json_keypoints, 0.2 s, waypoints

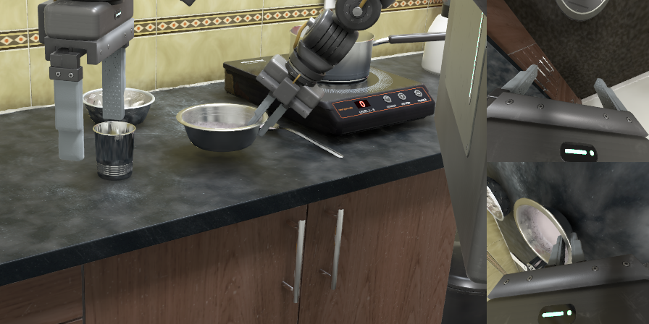R 383 -719 68, 55 -5 -83, -83 8 -55, 13. L 456 -34 282, 0 0 -100, 0 100 0, 110. Camera 217 661 531, 13 -92 -36, -99 -16 5
{"right": {"points": [317.0, -712.8, 167.5, 396.6, -720.2, 76.5, 369.6, -717.6, 58.5]}, "left": {"points": [456.5, -34.3, 402.0, 456.3, 30.9, 282.2, 456.4, -99.1, 281.9]}}

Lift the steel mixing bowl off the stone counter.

{"right": {"points": [317.0, -662.9, 207.1, 392.1, -657.4, 113.1, 375.5, -658.7, 101.9]}, "left": {"points": [456.1, -33.1, 402.3, 455.9, 32.0, 282.3, 456.0, -98.0, 282.2]}}
